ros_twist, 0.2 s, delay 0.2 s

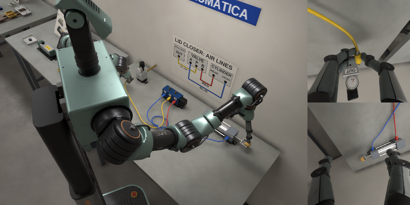R 621 -144 301, 0 0 -100, 0 100 0, 126, tips 0 -75 146, 12 74 147, -12 74 147. L 308 608 87, 21 39 -90, -51 83 25, 7, tips 0 11 144, 12 -12 146, -12 -14 146. Base. Camera 26 -620 1173, 25 64 -73, 93 -37 -1

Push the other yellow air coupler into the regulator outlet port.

right_twist: {linear: {x: 0.000, y: 0.000, z: 0.000}, angular: {x: 0.00, y: 0.00, z: 0.00}}
right_gripper: {position: 0.126}
right_thumb: {thumb_x: 0.000, thumb_y: 0.000, thumb_z: 0.000}
right_index: {index_x: 0.000, index_y: 0.000, index_z: 0.000}
right_middle: {middle_x: 0.000, middle_y: 0.000, middle_z: 0.000}
left_twist: {linear: {x: 0.078, y: 0.030, z: -0.054}, angular: {x: -0.57, y: 0.16, z: -0.24}}
left_gripper: {position: 0.000}
left_thumb: {thumb_x: 0.000, thumb_y: 0.000, thumb_z: 0.000}
left_index: {index_x: 0.000, index_y: 0.000, index_z: 0.000}
left_middle: {middle_x: 0.000, middle_y: 0.000, middle_z: 0.000}
cmd_vel: {linear: {x: 0.000, y: 0.000}, angular: {z: 0.00}}
